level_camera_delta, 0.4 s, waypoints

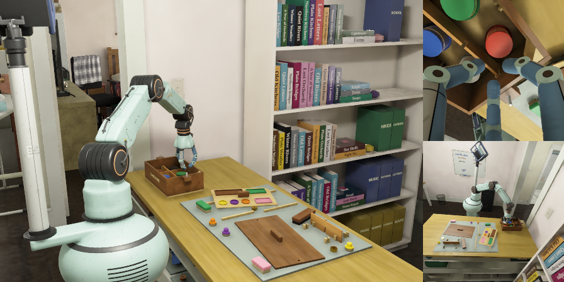R -124 663 1895, 2 100 3, 70 0 -71, 26, tips 0 -21 147, 18 11 146, -18 10 147. Base. Camera 1586, 0 28 96, 100 1 0

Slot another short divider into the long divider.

R620503406500467494499t500500500i500500501m500500500 B500500500
